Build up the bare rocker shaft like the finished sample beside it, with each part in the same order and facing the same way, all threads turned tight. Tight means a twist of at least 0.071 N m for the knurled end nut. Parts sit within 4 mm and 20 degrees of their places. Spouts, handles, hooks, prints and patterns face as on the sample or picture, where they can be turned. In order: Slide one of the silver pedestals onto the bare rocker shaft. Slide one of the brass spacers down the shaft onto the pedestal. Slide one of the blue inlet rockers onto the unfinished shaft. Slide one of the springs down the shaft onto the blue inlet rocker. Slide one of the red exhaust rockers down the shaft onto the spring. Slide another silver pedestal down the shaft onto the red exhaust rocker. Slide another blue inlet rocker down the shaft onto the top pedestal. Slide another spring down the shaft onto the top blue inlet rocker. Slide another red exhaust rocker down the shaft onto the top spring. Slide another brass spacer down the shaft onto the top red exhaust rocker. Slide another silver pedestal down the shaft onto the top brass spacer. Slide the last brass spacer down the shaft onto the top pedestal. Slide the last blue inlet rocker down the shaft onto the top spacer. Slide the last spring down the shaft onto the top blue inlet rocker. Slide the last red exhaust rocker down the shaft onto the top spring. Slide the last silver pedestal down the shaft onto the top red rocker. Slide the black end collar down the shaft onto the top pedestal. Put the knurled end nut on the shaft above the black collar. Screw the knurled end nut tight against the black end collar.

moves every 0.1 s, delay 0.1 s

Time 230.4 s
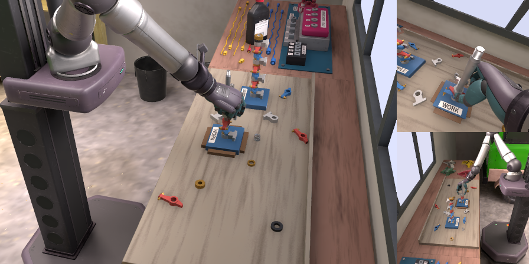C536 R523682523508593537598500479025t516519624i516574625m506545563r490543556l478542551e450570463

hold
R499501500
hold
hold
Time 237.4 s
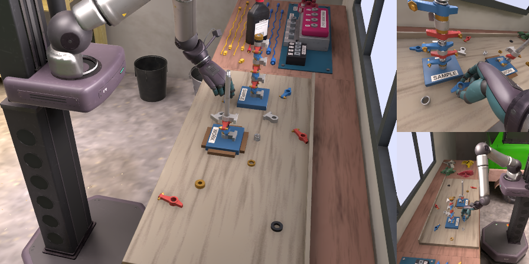C536 R525698581529593523561501421009t515530624i516565625m507545563r490542556l478541552e488577544

R500456498500478500500e475461470
R500458498500477500500
R501462497500477500500
R501464498500476500500
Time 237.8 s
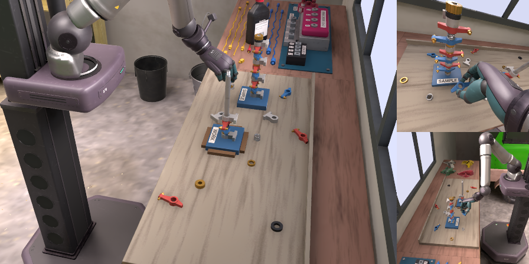C536 R525683581523593530579500438009t515530624i516565625m507545563r490542556l478542551e480563534

R501466497500476500500
R501467496500476500500
R501469495500476500500
R501470495500477500500
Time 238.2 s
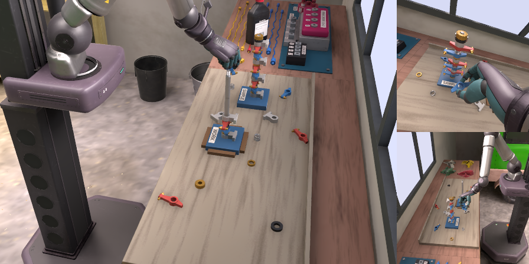C536 R525671581513593535593500464009t515530624i516565625m507545563r490542556l478542551e469552525

R501471495501477500500
R501471494501477499500
R501472493501477499500
R501473492500476500500
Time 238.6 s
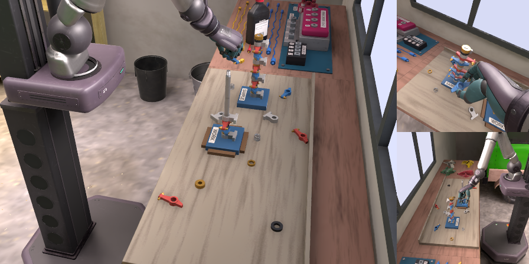C536 R526661579503593537600500492009t515531624i516565625m507545563r490542556l478542551e459545519

R501474492500476500500
R501475491500476500500
R501476490500477500500
R501476489500477500500
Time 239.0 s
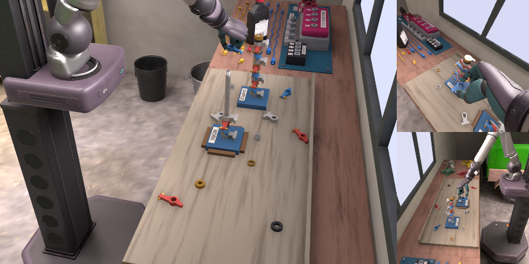C536 R526652577492593536598500521009t515531624i516565625m507545563r490542556l478542551e452542516

R500477489501477500500
R500478488501477500500
R500479487501477500500
R501480487500476500500
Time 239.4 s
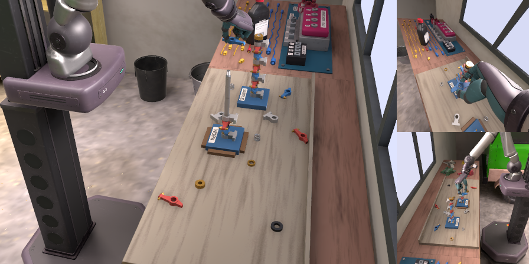C536 R526644573482593533588500548009t515531624i516565625m507545563r490542556l478542551e450542512

R501481486500476500500t503514496r499501500
R500481485500477500500
R500482484500477500500
R500482484500477500500
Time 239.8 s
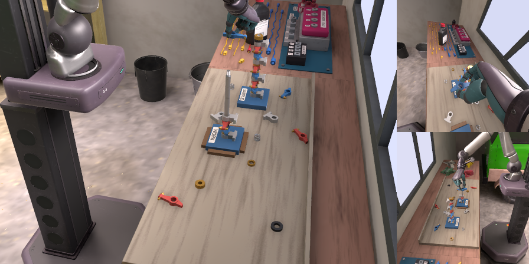C536 R527638568474593526571500571009t516530624i516565625m507545563r490543556l478542551e452543509

R500483483500476500500e515509494
R500484482500477501500
R499485481500477501500
R498486480500477500500
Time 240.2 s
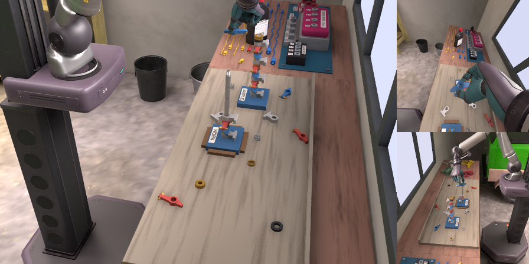C536 R527632562467593518547500588009t516530624i516565625m507545563r490543556l478542551e457546506

R498487479501476500500
R498488477501476500500
R497490475500477500500
R496492473500477500500
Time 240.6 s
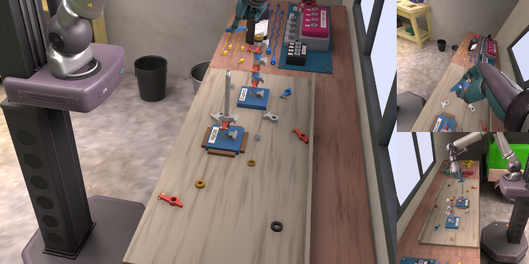C536 R527627553463593507517499599009t516530624i516565625m507545563r490543556l478542551e464552503

R495494471500477500500
R494498468500476501500
R493503466500476500500
R491509464500476500500
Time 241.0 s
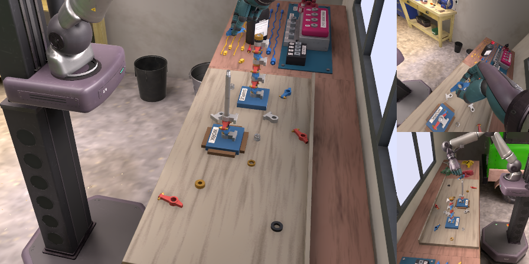C536 R525625544463593497492499600009t516530624i516565625m507545563r490543556l478542551e467555501

R491514466499477500500
R491518469499477500500t501514495
R493521475500477500500
R494523481500476500500
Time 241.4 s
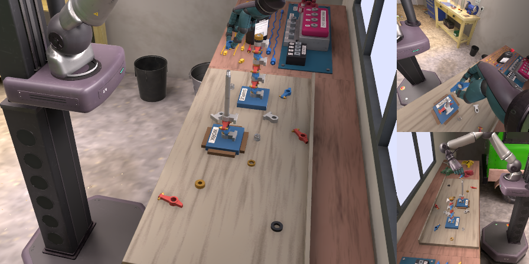C536 R523630532465593487464500593009t516530624i516565625m507545563r490543556l478542551e471559498

R495523486500477500500
R496522490499480500500
R497517494499485500500
R498509497
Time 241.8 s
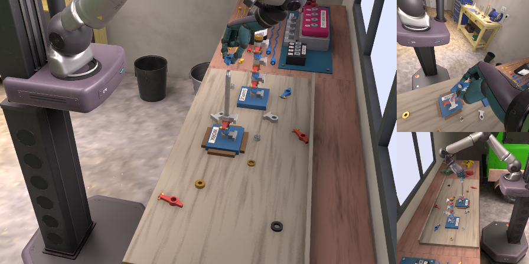C536 R522638525470593478440500580009t516531624i516565625m507545563r490543556l478542551e475564498

R498503499500497500500
hold
hold
Rt500514496i502485495
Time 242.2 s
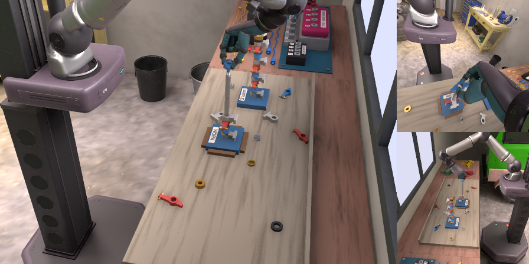C536 R521641525472593475434500575009t516531624i516565625m507545563r490543556l478542551e477565499

hold
R500501500
R500503501
R500506501
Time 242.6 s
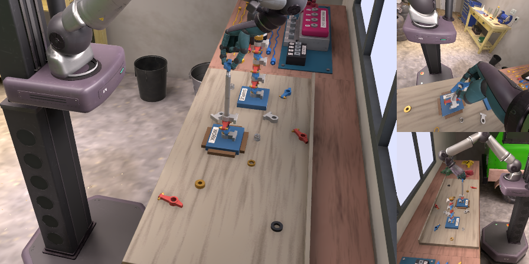C536 R522641525472593475434500575009t515530624i516564625m507545563r490543556l478542551e477565499

R500508500
R499511499
R499514499
R498516499
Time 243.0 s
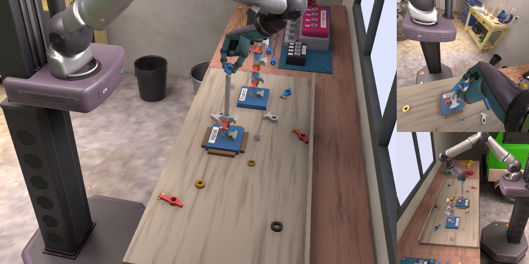C536 R522645525472593475434500575009t515530624i516564625m507545563r490543556l478542551e478566499

R498519499
R499522499
R499528500
R499535500
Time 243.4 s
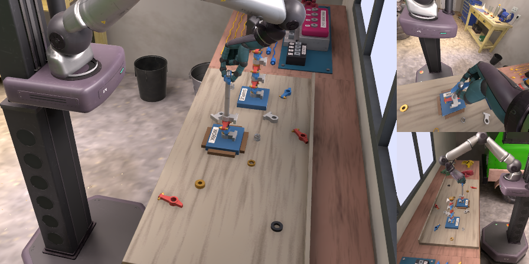C536 R522652525471593475434500575009t515530624i516564625m507545563r490543556l478542551e480569498

R499541500
R499544500
R499543500
R499540500
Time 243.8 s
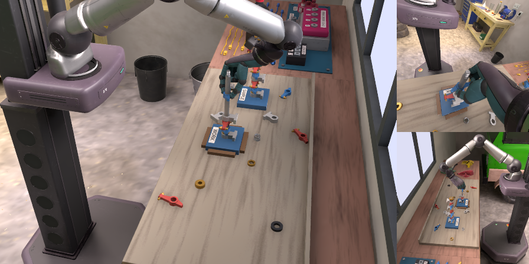C536 R522667525471593475434500575009t515530624i516564625m507545563r490543556l478542551e484575497

R499533500
R499524500500501499500
R499516500
R499510500
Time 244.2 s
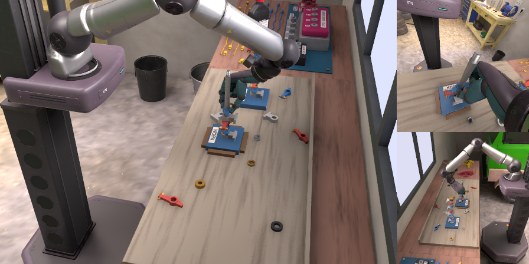C536 R522678525472593475434500576009t515530624i516564625m507545563r490543556l478542551e488582497

R499506500
hold
hold
hold
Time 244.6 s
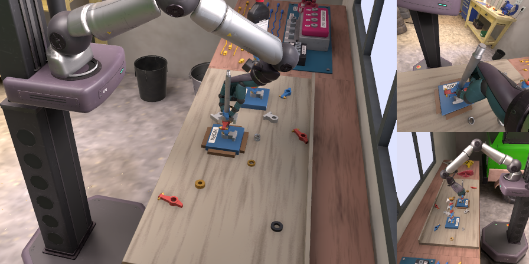C536 R522681525472593475435500576009t515530624i516564625m507545563r490543556l478542551e488584497

hold
Rt501508498i501493498
Rt499500500i500499500
R499500500t500498500i500502500
Rt500496500i500504500
hold
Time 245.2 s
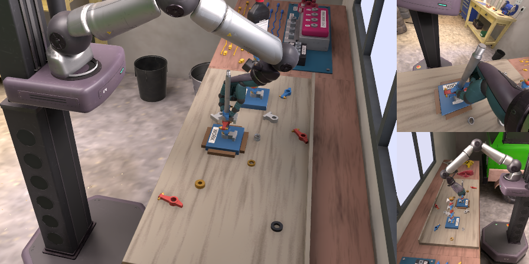C536 R522681525472593475435500576013t515528624i516566625m507545563r490543556l478542551e488584497

hold
Rt500497500i500502500m500499505r500498503l500498504
Ri499502500m500498507r500498506l500499503
Rm500499508r500500505l501498505
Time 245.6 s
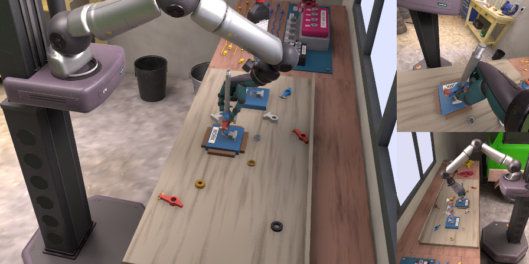C536 R522681525472593475435500576017t515524624i516569625m507544566r490541558l478541553e488584497

Ri499501501m500500506r500500503l501500503
R500495500i500501501m500501504r500500502l500500503
R500489499t500499500r500500502l500500502
R504482499501501500500r500500502
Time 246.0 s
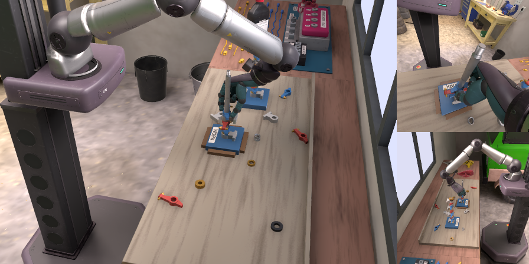C536 R522680525472593475435500576019t515523624i515571626m507543573r490541563l478540557e488584497

R510479498500503500500m500500501r500500502l501500501
R519482498500507500500l501500501
R529489498500510500500
R535502497500513500500r500499501l500499501
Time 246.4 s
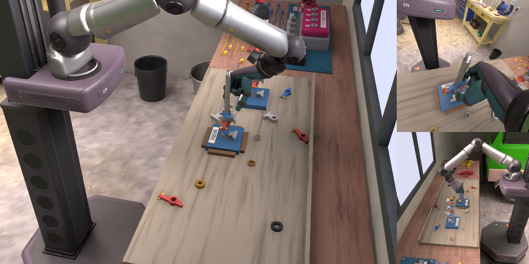C536 R527674525471593477439500579020t515523624i515571626m507544574r490541565l479540559e488582497

R538516497500516500500
R536529498500517500500
R533539499500517500500
R527542501500515500500
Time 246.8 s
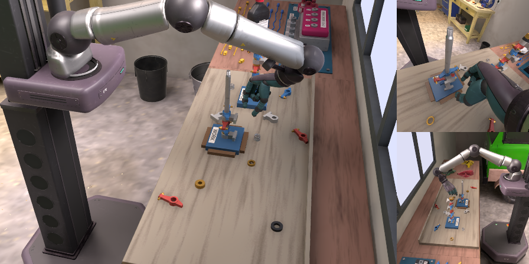C536 R540680524466593483455500589020t515523624i515571626m507543574r490540566l478539559e493594498

R519542502500513499500
R511536501500509499500
R505528501500505499500
R502519500500503499500
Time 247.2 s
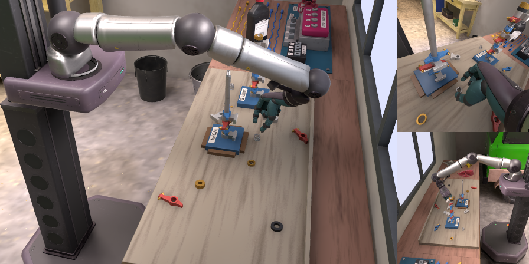C536 R547694525464593488468500595020t515523624i515571626m507543574r490540566l478539559e497609500

hold
hold
R499500499
hold
hold
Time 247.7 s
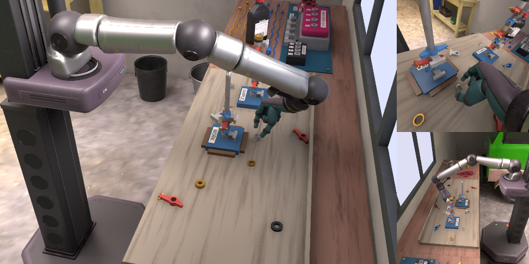C536 R547698525464593489470500595020t515522624i515571626m507543574r490540566l478539559e498613501

R498505503
R496510505
R496515505
R497516502t500504501i500494500
R498513500
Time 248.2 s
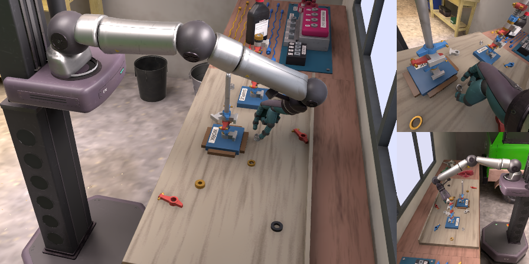C536 R547702526464593489470500595020t515523624i515571626m507543574r490540566l478539559e498616501

R499509500t500504500i500494499
Ri500498499
Rt500506499i500494499m500500499l501500499
Rt500503500i500499500m499500500l501500500
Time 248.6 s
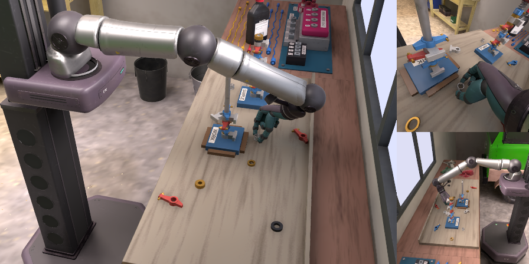C536 R546705527464593489470500595012t515527624i515565625m507544574r490540566l478539559e498618502

Rt500503500i500498500
Rt501507498i501494498m500500498r500500498l500501498
Rt501510497i502490497m500500497r500500497l501500497
Ri501491497m500500497l501500497
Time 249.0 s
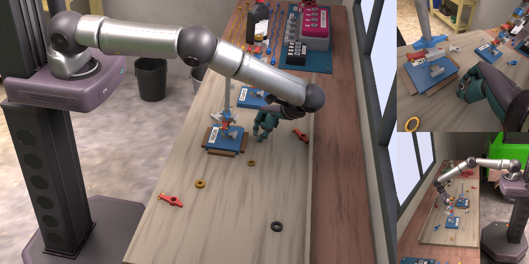C536 R547705527464593489470500595007t515531624i516562625m506544573r490540565l479539558e498618502

Rt500509498i501490498m500500497r500500497l501500498
Rm500500497r500500497l500500498
Rm500500497l500500498
Rm500500497r500501497l500500498
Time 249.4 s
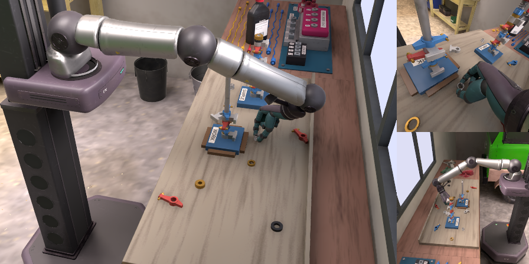C536 R547705527464593489470500595007t515531624i516561625m506544569r490540561l479539555e498618502

hold
Rt501510497m500500497r500501497l500501498
R499495499
R499488499m500500497r500501498
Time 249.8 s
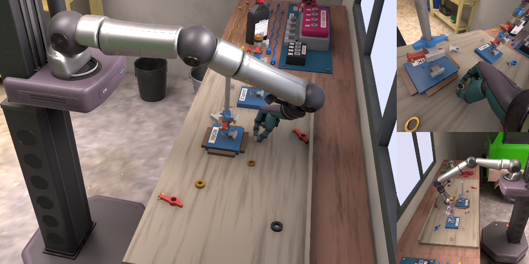C536 R547705527464593489470500595007t515531624i516561625m506544565r490541558l479540553e498618502

R498478499m500501498l500501499
R497467500500501500500
R495456499500503500500m500501499r500501499l500501499
R493446499500506500500
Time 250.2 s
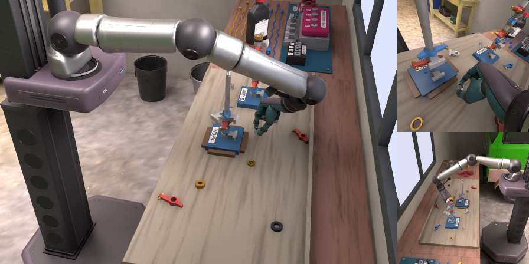C536 R546697527464593489471500596007t515531624i516561625m506545563r490542557l478541551e498612501

R491440499500507500500
R489436499500508501500
R487435499500508501500
R485435499500508500500
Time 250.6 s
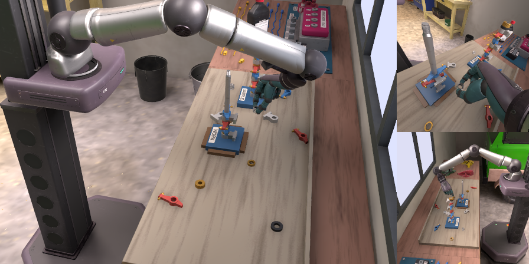C536 R543676526464593492479500598008t515531624i516561625m506545563r490543556l478541551e493595496

R483436498500507500500
R481436498501506500500
R478439497501506501500
R473444496500507501500
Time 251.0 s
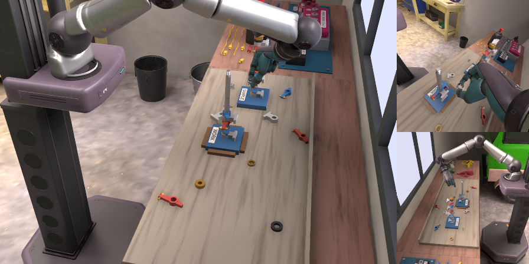C536 R538653526463593495487500599008t515531624i516561625m506545563r490543556l478541551e483577492

R468456495500508501500
R465470496500509500500
R468488496500509500500
R475502497500508500500
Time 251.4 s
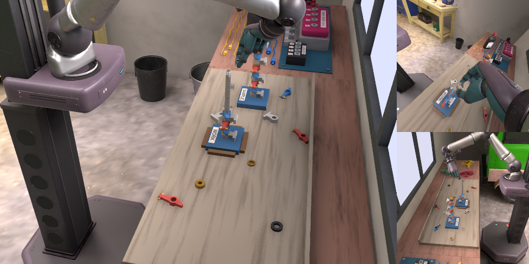C536 R527639525463593499497500600008t515531624i516561625m506545563r490543556l478541551e470563490

R484508498501506500500
R492507499
hold
hold
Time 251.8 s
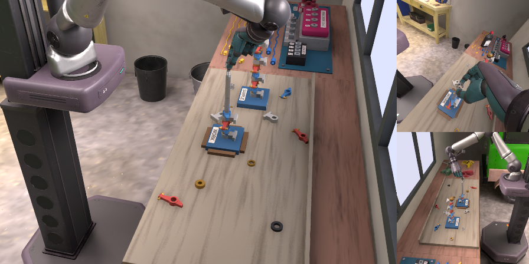C536 R522641524463593502504500600008t515531624i516561625m506545563r490543556l478541551e463558489

hold
R498504500499500501500
R498508500
R498512500
R499514500
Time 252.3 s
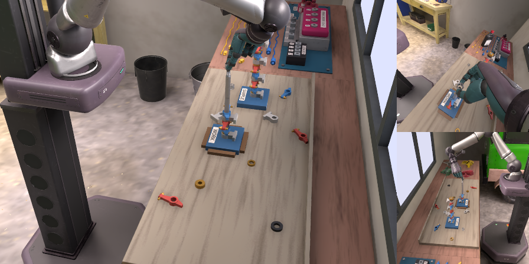C536 R522642524462592501504500600008t515531624i516561625m506545563r490543556l478541551e464559489

R499516500
R499519500
R499523499
R499529499
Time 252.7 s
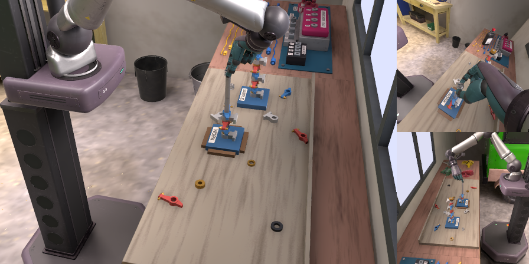C536 R522648524462592501504500600008t515531624i516561625m506545563r490543556l478541551e466561488

R499539499
R499547500
R498549500
R498545499
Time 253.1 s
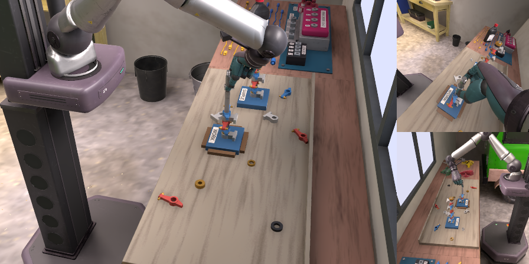C536 R522661524462592501504500600007t515531624i515562625m506545563r490543556l478541551e470566486

R498535500
R499526500
R499516500500500499500
R499509499
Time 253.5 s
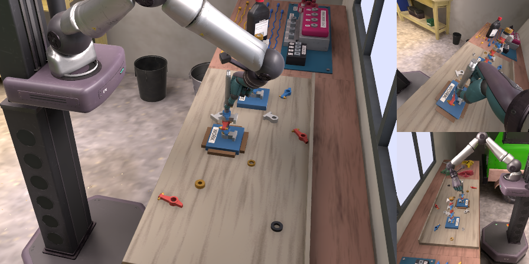C536 R522674524462592501504500600007t515531624i515562625m506545563r490543556l478541551e475574484

hold
hold
Rt501508498i502490496
hold
